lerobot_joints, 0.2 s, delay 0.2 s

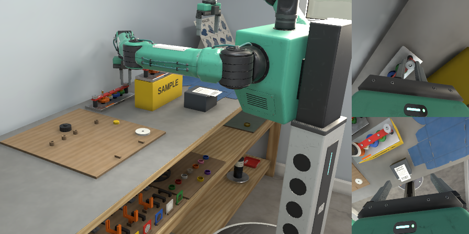R joints 121 34 -92 107 -61 97 -106, 489 -113 1185, 0 0 -100, 0 -100 0, 110. L joints 88 13 -90 48 89 -87 -10, 783 116 927, 0 -1 -100, -71 -70 1, 25. Torso joints 607. Base. Camera -630 1278 1496, 63 -68 -38, -72 -69 3
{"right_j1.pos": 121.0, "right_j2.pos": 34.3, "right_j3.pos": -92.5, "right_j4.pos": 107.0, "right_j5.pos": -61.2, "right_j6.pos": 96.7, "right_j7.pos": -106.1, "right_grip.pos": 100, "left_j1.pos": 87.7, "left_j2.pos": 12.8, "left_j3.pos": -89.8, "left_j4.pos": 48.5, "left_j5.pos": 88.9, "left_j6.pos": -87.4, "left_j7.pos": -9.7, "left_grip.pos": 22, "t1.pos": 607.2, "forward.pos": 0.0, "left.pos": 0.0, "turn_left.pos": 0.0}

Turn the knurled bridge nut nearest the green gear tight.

{"right_j1.pos": 120.9, "right_j2.pos": 34.3, "right_j3.pos": -92.5, "right_j4.pos": 107.1, "right_j5.pos": -61.3, "right_j6.pos": 96.6, "right_j7.pos": -106.0, "right_grip.pos": 100, "left_j1.pos": 88.0, "left_j2.pos": 13.0, "left_j3.pos": -90.8, "left_j4.pos": 48.9, "left_j5.pos": 89.3, "left_j6.pos": -87.3, "left_j7.pos": -63.6, "left_grip.pos": 0, "t1.pos": 608.2, "forward.pos": 0.0, "left.pos": 0.1, "turn_left.pos": 0.0}
